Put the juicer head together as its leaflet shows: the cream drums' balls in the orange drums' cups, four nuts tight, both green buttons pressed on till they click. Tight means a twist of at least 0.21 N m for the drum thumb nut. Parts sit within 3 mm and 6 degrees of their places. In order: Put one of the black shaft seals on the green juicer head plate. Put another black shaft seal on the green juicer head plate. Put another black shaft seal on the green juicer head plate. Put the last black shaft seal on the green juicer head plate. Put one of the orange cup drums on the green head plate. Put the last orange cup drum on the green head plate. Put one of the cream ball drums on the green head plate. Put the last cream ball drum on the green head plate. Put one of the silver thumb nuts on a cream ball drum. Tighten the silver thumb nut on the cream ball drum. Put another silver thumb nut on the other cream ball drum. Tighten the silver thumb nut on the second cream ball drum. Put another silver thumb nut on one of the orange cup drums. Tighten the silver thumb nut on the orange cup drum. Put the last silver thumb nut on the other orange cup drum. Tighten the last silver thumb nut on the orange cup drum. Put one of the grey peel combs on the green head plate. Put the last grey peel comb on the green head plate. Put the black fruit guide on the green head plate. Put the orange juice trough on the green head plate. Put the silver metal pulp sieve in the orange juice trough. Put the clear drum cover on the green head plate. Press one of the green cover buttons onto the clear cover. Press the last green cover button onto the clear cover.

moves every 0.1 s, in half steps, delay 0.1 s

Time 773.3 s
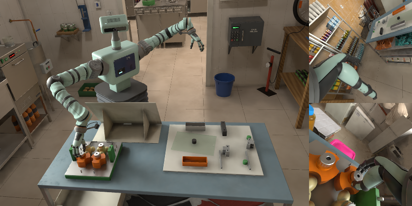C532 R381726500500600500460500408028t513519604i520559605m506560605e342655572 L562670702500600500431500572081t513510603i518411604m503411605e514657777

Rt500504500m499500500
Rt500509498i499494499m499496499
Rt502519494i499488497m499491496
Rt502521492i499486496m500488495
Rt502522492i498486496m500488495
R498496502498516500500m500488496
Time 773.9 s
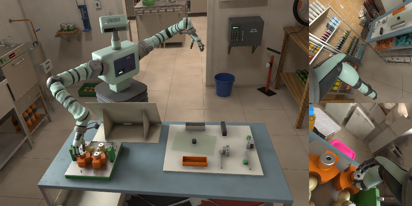C532 R381726500500600500460500408021t513523604i520557605m505557605e342655572 L562670702500600500431500572081t513510603i518411604m503411605e514657777

R498496502498538500500t502523492i498486496
R500496502500548500500t503525491i498486496m499487495
R500496502500548500500t506528489i498485495m499486494
R497496503500548500500t508530487i497484494m499484493
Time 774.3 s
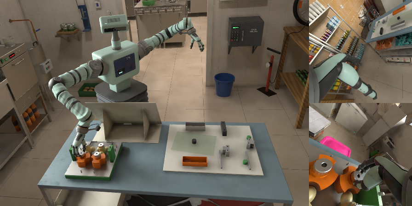C532 R381726500500600500440500420021t509523604i521556605m505557605e345657569 L563670702500600500431500572081t513510603i518411604m503411605e514657777

R497496503500548500500t511530487
R497496503500534500500
hold
Rt515529487
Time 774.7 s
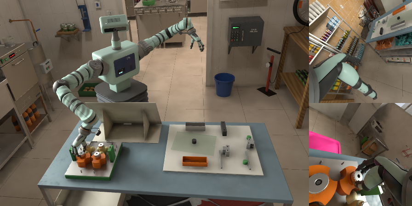C532 R381726500500600500418500442018t505524603i522555605m505556605e351659566 L562670702500600500431500572081t513510603i518411604m503411605e514657777

hold
Rt513526490i496486496m500487495
Rt506511497i498494498m500494498
Rt500499500i500500499m500501500
Rt500499500i500501500
Rt500499500i500502500m500502500
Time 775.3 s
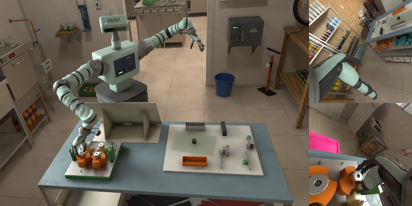C532 R381726500500600500418500443020t505523603i523556605m505556605e351659566 L562670702500600500431500572081t513510603i518411604m503411605e514657777

Rt500498500i500502500m500502500
Rt501496500i500504500m500504500
Rt504492500i499507500m500506500
Rt506494501i498505500
Rt506496501
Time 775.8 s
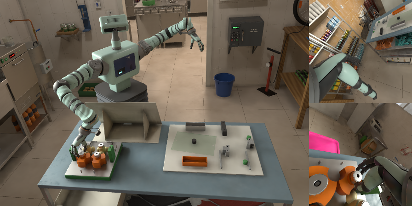C532 R381725500500600500418500443030t506518603i523561605m505561605e352659566 L562670702500600500431500572081t513510603i518411604m503411605e514657777

R500498502500498500500t504499501i498500500m501501500
R500498502500476500500
R498496502500446500500
R498496502500430500500
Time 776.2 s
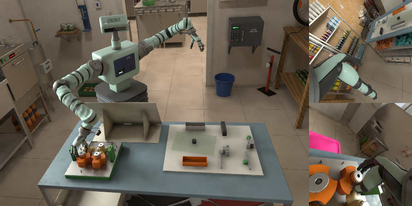C532 R381726500500600500422500437036t512515605i520563605m505564605e350659567 L563670702500600500431500572081t513510603i518411604m503411605e514657777

R498496502500428500500
R500496502500452498500t501500500
R500496502500480498500
hold
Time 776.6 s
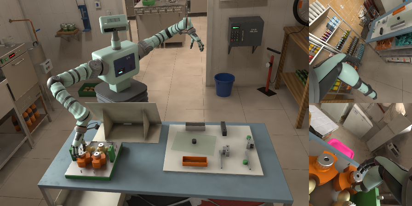C532 R381725500499600500458500409036t512515605i520563605m506564605e342655572 L562669702500600500431500572081t513510603i518411604m503411605e514657777

Rt500502500i500499500m500499500
Rt500506500i500496500m500495500
hold
Rt500505500i500496500m500495500
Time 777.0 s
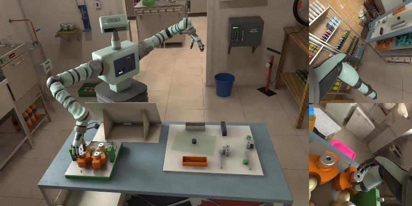C532 R381726500500600500460500408033t513516605i520562605m506562605e341655572 L563670702500600500431500572081t513510603i518411604m503411605e514657777

R500498502t500505500i500496500m500495500
Rt500505500i500496500m500495500
Rt500503499i500499500m500499500
Rt501515495i499494498m499494497
Rt503527490i498488497m499488495
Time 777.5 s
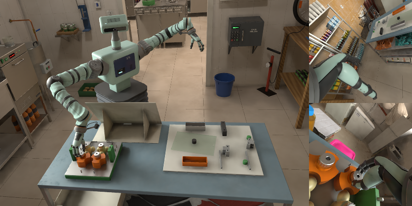C532 R381725500500600500460500408024t513521605i520558605m506557606e342655572 L562670702500600500431500572081t513510603i518411604m503411605e514657777

Rt504531487i498485496m499485494
R498496502500502500500i498486496
R498496502500518500500t504530487i498484495m500485494
R498498502500536500500
R498498502500546500500
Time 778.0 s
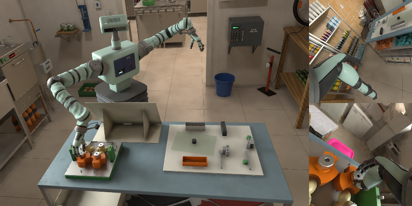C532 R381726500500600500455500411021t512523604i520557605m505557605e342655571 L562670702500600500431500572081t513510603i518411604m503411605e514657777

R498496502500550500500
R498496502500550500500
R498498502500548500500t510530487m498484493
R497496503500532500500
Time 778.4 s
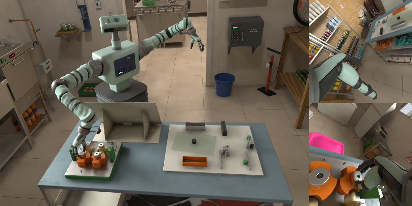C532 R381726499500600500424500435019t505524604i521555605m506557605e349659568 L563670702500600500431500572081t513510603i518411604m503411605e514657777

Rt515530487i497487495
R497496503500504502500
hold
Rt516530487i497486495
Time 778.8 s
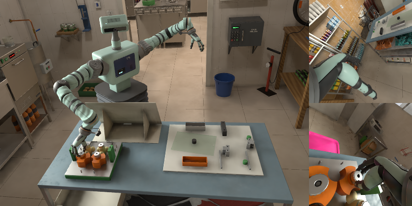C532 R381726500499600500418499443018t505525603i521556605m505555605e352660566 L562670702500600500431500572081t513510603i518411604m503411605e514657777

Rt514526490i497487496m500488495
Rt507511497i499495498m500495498
Rt499500500i500501500m500501500
Rt500499500
Rt500499500i499502500m500502500
Rt501498500i500502500m500502500
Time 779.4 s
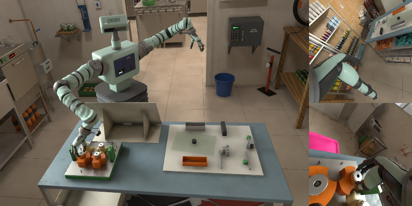C532 R381726500499600500418499443021t505523604i522557605m505556605e352660566 L562670702500600500431500572081t513510603i518411604m503411605e514657777

Rt501496500i500504500m500505500
Rt505491500i500507500m500506500
Rt506493500i499505500
Rt506496500i499502500m501502500
Rm501501500
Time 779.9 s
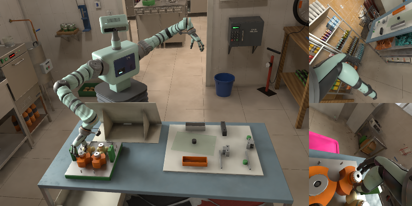C532 R381726500499600500417499444033t507517604i521563605m505562605e352660566 L562670702500600500431500572081t513510603i518411604m503411605e514657777

Rt502501501
hold
hold
R505478503500498498500
R513458505500494498500t501497500i500503500m500503500
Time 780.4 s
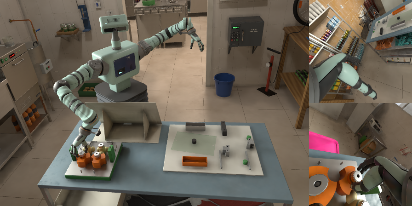C532 R381725500499600500418500443036t512515605i520564605m506564605e352660566 L562670702500600500431500572081t513510603i518411604m503411605e514657777

R533452509500490500500t501491500i500508500m500509500
R552456514500488500500t500486500i500514500m500514500
R564468516500486500500t500488500
R566480517500486500500
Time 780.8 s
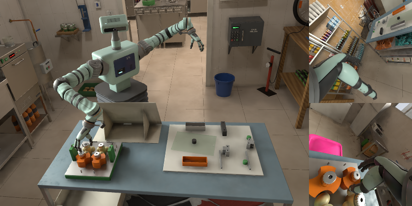C532 R390716502500600500422500437056t513506605i520574605m506574605e353656566 L562670702500600500431500572081t513510603i518411604m503411605e514657777

R559486513500488500500
R549492511500490500500
R537496510500492500500
R527496508
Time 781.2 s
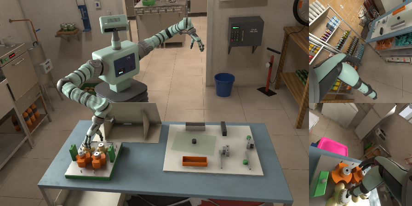C532 R402714505499600500428500431065t513501605i520578605m506578605e359656564 L563670702500600500431500572081t513510603i518411604m503411605e514657777

R513496505500498498500
hold
R498498502500500500500
hold
hold
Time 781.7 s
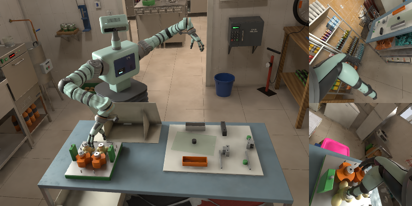C532 R405714505500600500429500429065t513501605i520578605m506578605e361656563 L562670702500600500431500572081t513510603i518411604m503411605e514657777

B504503500
B511509500
B519515500
B526520500
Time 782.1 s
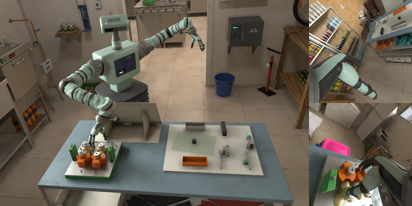C532 R408714505500600500429500429065t513501605i520578605m506578605e364656563 L565669702501600500431501572081t513510603i518411604m503411605e517657777

B533525500
B539530500
B544534500
B548537500
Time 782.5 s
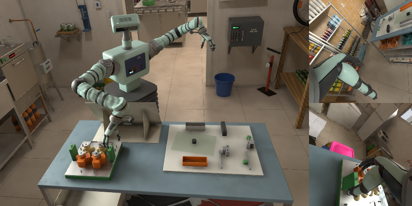C532 R425714502500600500429500429065t513501605i520578605m506578605e381656560 L582669699500600500431500572081t513510603i518411604m503411605e534657774

B550540500
B553542500
B554542500
B553541500
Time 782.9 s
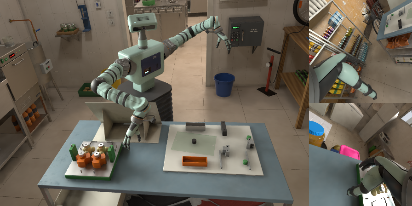C532 R457714498500600500429500429065t513501605i520578605m506578605e409656556 L614670694500600500431500572081t513510603i518411604m503411605e562657770

B551540500
B549538501
B545535501
B540531500
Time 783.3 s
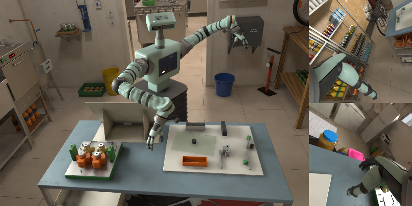C532 R482714494499600500429500429065t513501605i520578605m506578605e437656552 L639670691500600500431500572081t513510603i518411604m503411605e590657766

B534527500
B527521500
B520516500
B513510500
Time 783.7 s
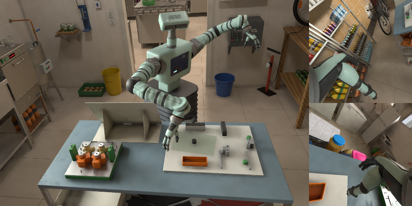C532 R502714491499600500429499429065t513501605i520578605m506578605e456656549 L659670688500600500431500572081t513510603i518411604m503411605e609658764

hold
hold
hold
hold
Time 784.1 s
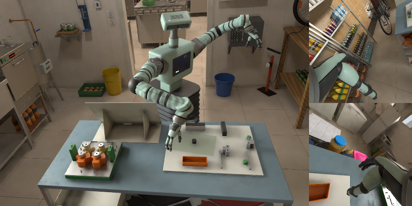C532 R505714491500600500429500429065t513501605i520578605m506578605e460656549 L662669688500600500431500572081t513510603i518411604m503411605e613658763

hold
hold
hold
hold
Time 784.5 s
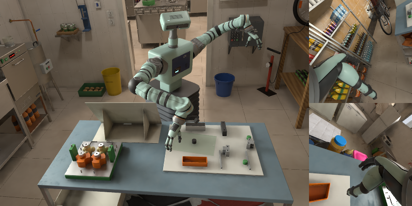C532 R505714491500600500429500429065t513501605i520578605m506578605e460656549 L662670687500600500431500572081t513510603i518411604m503411605e614657763

hold
hold
E498500
E482500
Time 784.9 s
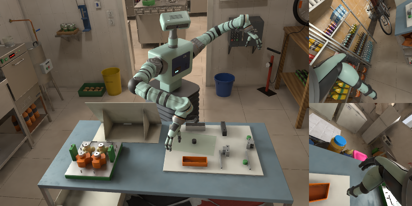C532 R505714491500600500429500429065t513501605i520578605m506578605e460656549 L662669688500600500431500572081t513510603i518411604m503411605e613657763

E453500
E419500
E394500
E384500
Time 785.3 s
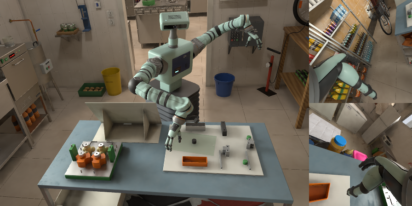C532 R505714491500600500429500429065t513501605i520578605m506578605e460656549 L662670688500600500431500572081t513510603i518411604m503411605e613657763

E394500
E422500
hold
hold
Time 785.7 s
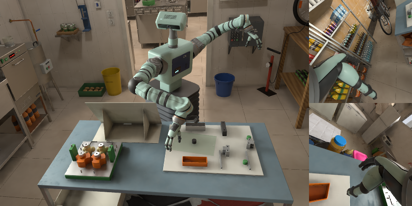C532 R505714491500600500429500429065t513501605i520578605m506578605e460656549 L662670688500600500431500572081t513510603i518411604m503411605e613657763

hold
hold
hold
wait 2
R523502506500494500500
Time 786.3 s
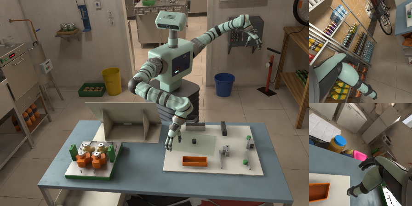C532 R505714491500600500429500429065t513501605i520578605m506578605e460656549 L662670688500600500431500572081t513510603i518411604m503411605e613657763

R552506514500488500500
R576510518500484500500e550500488
R591514521500480500500e559500488
R599514524499478498500e564504490
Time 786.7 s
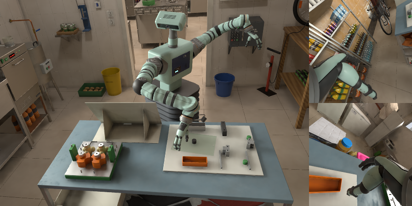C532 R518716494499600500436500423065t513501605i520578605m506578605e467657547 L662669688500600500431500572081t513510603i518411604m503411605e613657763

R602516525499476498500e572500493
R602512525499476498500e579498496
R599516524500478500500e580512500
R601516523499476498500e581510504
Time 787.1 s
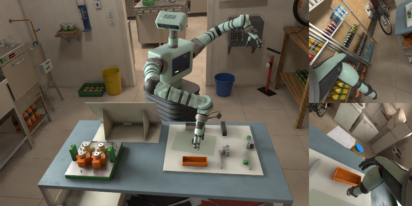C532 R541720499499600500451500413065t513501605i520578605m506578605e482657546 L662670688500600500431500572081t513510603i518411604m503411605e613657763

R601516523499476498500e579512510
R597516523499478498500
R591516521499480498500
R577518519499482498500
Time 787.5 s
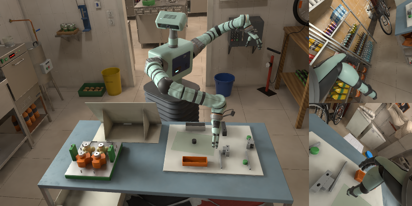C532 R560724503499600500465500406065t513501605i520578605m506578605e500660548 L662670688500600500431500572081t513510603i518411604m503411605e613657763

R562518516499484498500
R543518510499488498500
R526516507499492498500e530508512
R511512504
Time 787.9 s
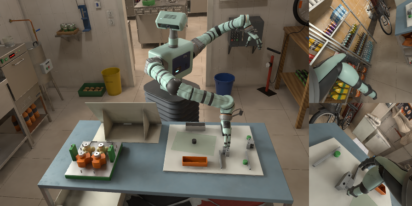C532 R576729507499600500476500403065t513501605i520578605m506578605e511664552 L662670688500600500431500572081t513510603i518411604m503411605e613657763

R500506500
hold
hold
hold
hold
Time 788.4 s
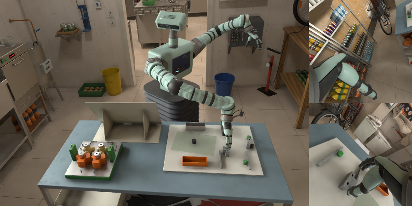C532 R577731507500600500477499403065t513501605i520578605m506578605e513665552 L662670688500600500431500572081t513510603i518411604m503411605e613657763

hold
R496498500
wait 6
R497514499
R497532499502500499500
R497538499
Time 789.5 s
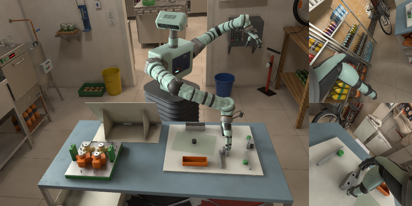C532 R577733507500600500478500403065t513501605i520578605m506578605e513666553 L662670688500600500431500572081t513510603i518411604m503411605e613657763

R497536499
R498530501
R498518501
R496508502500498500500
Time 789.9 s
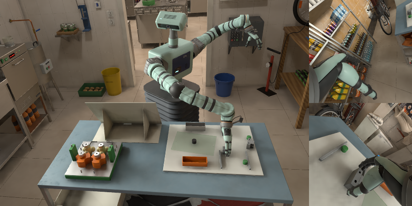C532 R577740507500600500477500403065t513501605i520578605m506578605e515671554 L662670688500600500431500572081t513510603i518411604m503411605e613657763

hold
hold
Rt500502500i500496500m500497500
Rt500504500i500493500m500495500
Rt500504500m500495500
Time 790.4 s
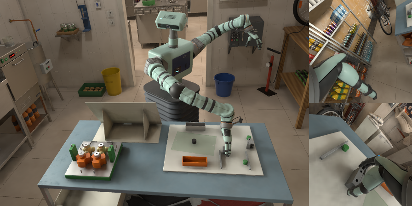C532 R577742507500600500478500402062t513501605i520576605m506577605e515672554 L662670688500600500431500572081t513510603i518411604m503411605e613657763

Rt500504500i500494500m500495500
Rt500504500i500494500m500495500
Rt500504500i500494500m500495500
Rt500499500i499500500m500495500
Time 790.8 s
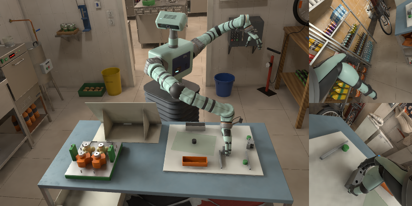C532 R577742507500600500478500402052t513505605i520569605m506570605e515672554 L662670688500600500431500572081t513510603i518411604m503411605e613657763

Rt500501500i499499500m499500500
Rt500512500i499495500m500496500
R497492499t501524497i499489499m500492498
R497486499t502530495i499486498m500487497
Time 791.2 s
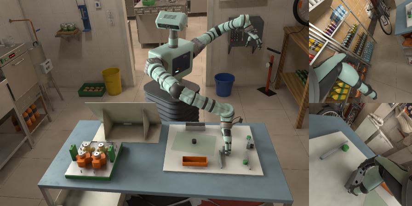C532 R577742507500600500478500402050t513506605i520568605m505569605e515672554 L662670688500600500431500572081t513510603i518411604m503411605e613657763

R496480502t502528495
R496474502t502528495i499483498m499485497
R497472499
R497476499
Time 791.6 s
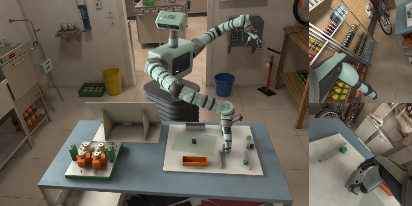C532 R577737507500600500478500402048t513507605i520568605m505568605e514670553 L662670688500600500431500572081t513510603i518411604m503411605e613657763

R496486502
hold
hold
R487488500500510500500
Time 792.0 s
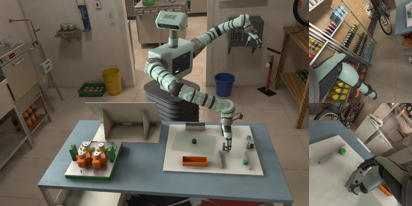C532 R577735507500600500478500402048t513507605i520568606m505568605e514668553 L662670688500600500431500572081t513510603i518411604m503411605e613657763

R476480501500518500500
R468478503500524500500
R464480505500530500500
R460480505500534500500
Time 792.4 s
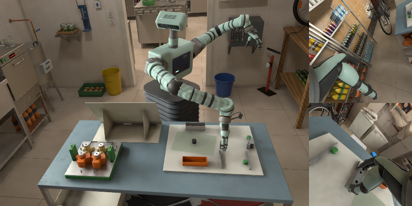C532 R573733507500600500467500406048t513507605i520568606m505568605e512665552 L662670688500600500431500572081t513510603i518411604m503411605e613657763

R455480505500536500500
R453480504500536500500
R453480504501536502500
R453480504501536502500
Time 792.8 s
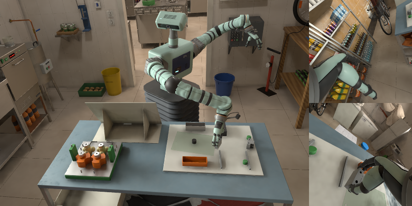C532 R563728508501600500440500420048t513507605i520568606m505568605e509661551 L662670688500600500431500572081t513510603i518411604m503411605e613657763

R453480504500538500500
R453482504500538500500
R451482505501538502500
R452482506501536502500
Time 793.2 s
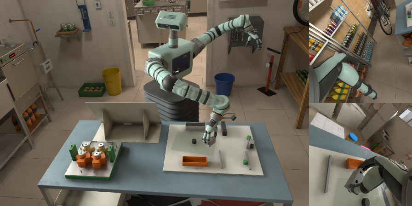C532 R554725509501600499422500437048t513507605i520568606m505568605e506658550 L662670688500600500431500572081t513510603i518411604m503411605e613657763

R453482504502536499500
R453482504502538499500
R453482504501538502500e482498496
R454482506501536502500
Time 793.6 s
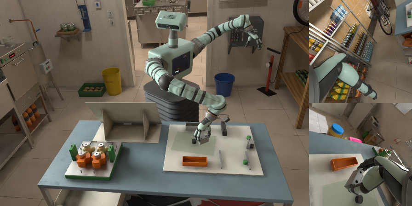C532 R543721510501600500407501464048t513507605i520567606m505568605e501655549 L662670688500600500431500572081t513510603i518411604m503411605e613657763

R453482504501536502500
R453482504501536502500
R455482505500534500500
R460484505500532500500
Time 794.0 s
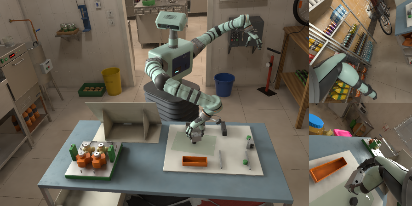C532 R534718510500600500401500488048t513507605i520567606m505568605e496653547 L662670688500600500431500572081t513510603i518411604m503411605e613657763

R464486505500528500500
R469488505500524500500
R474488502501520502500
R480490501503516501500
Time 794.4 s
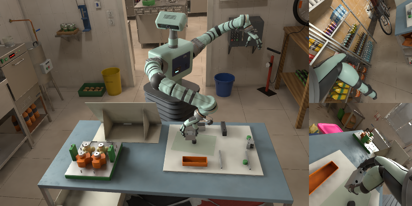C532 R526715511500600499401500511048t513507605i520567606m505568605e490652547 L662670688500600500431500572081t513510603i518411604m503411605e613657763

R486492503500510500500
R490496503500506500500
hold
hold
